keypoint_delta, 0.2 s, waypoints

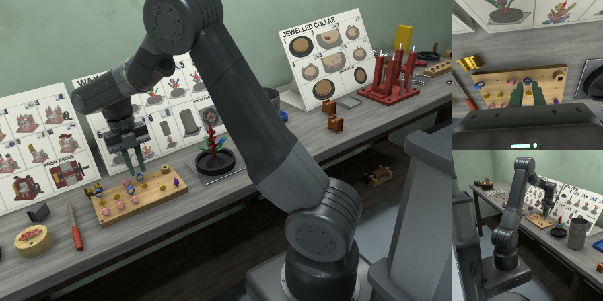R -300 523 751, 9 98 -15, 87 0 49, 19. Base. Camera 584, -6 54 84, 99 10 0

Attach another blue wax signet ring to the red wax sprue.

R500508499499500501499501501 B500500500
